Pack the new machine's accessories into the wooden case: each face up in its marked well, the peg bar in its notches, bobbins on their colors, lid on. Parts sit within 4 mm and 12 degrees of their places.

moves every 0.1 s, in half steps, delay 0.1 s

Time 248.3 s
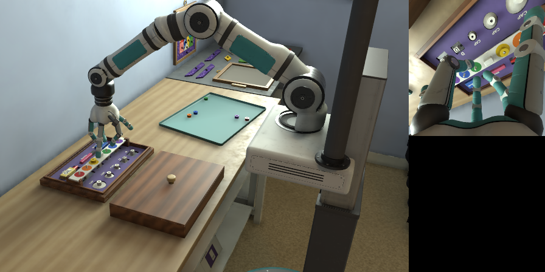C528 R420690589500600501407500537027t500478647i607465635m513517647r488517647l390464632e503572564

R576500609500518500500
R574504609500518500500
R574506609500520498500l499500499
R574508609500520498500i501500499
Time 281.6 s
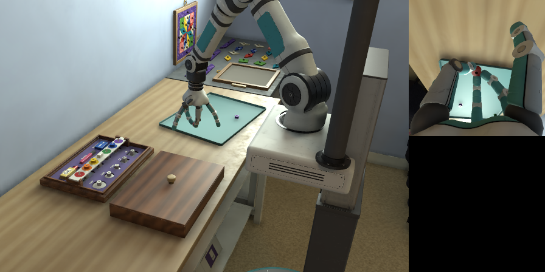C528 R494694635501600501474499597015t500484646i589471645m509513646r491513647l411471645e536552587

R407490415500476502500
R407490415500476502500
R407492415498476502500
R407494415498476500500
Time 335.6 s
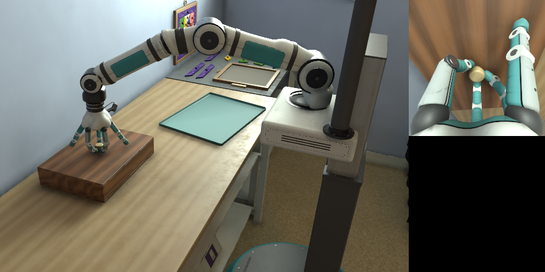C528 R412694581500600500514500401024t500479645i594470644m511516646r489516646l405469643e506591581

Rt500492501i510497493m506508501r494508501l490497493
Rt500491501i514495490m506508501r494508501l488496491
Rt500492501i513496490r495506501l488496491
Rt500495501i507498494m503504501
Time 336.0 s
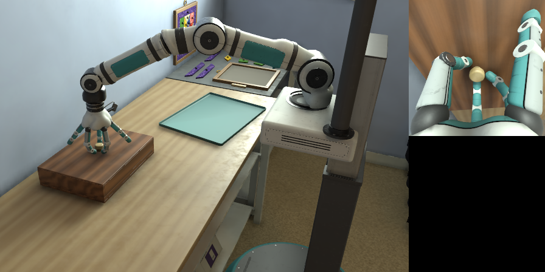C528 R412694581500600500514500401040t500471646i606466636m516523646r484523646l395466636e506591582

Rt500498501i505498495m501502501r499502501l494498495
Rt500501500i503499497m500500501r500499500l497499497
Ri501500499m500499500l498499498
Ri499500501l501500500
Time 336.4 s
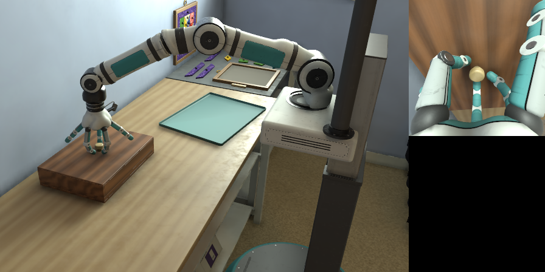C528 R412694581500600500514500401044t500469646i611464630m517524646r482524646l388464630e506591582

R502496500l501500500
R502486500t500499500i500500499m501501500r499501500l499500500
R506464501t500498500i502500498m502503500r499503500l498499498
R512440502r498503500l498499498
R528424502
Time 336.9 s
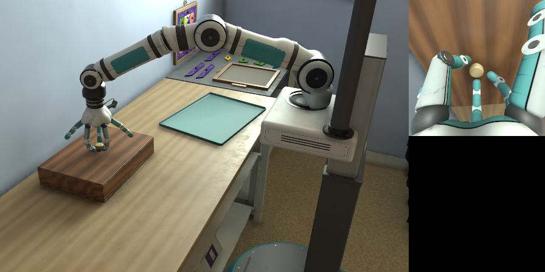C528 R413689581500600500514500401047t500468646i611464630m519525646r482525646l388464630e507588581

R552412501
R564416501
R563440500
R544468500
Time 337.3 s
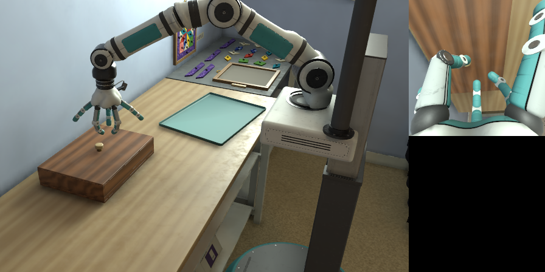C528 R423672581499600500514500401049t500467646i613464629m519526646r481526646l387463629e516569582

R520488501
hold
hold
hold
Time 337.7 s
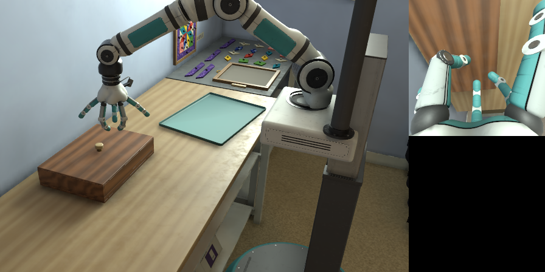C528 R427670581500600500514500401049t500467646i613464629m519526646r480526646l387463629e520564581

hold
hold
hold
hold
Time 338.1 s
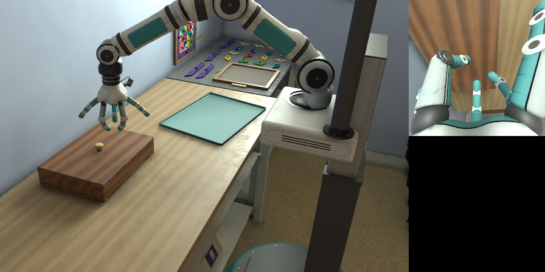C528 R427670581500600500514500401049t500467646i613464629m519526646r480526646l387463629e520564581

hold
hold
hold
hold
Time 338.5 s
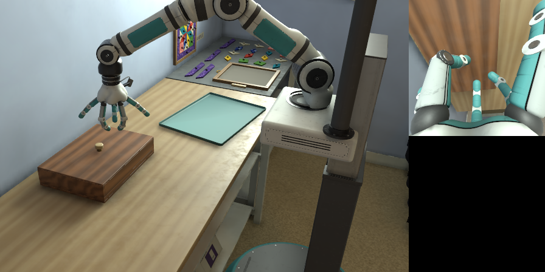C528 R427670581500600500514500401049t500467646i613464629m519526646r480526646l387463629e520564581

done
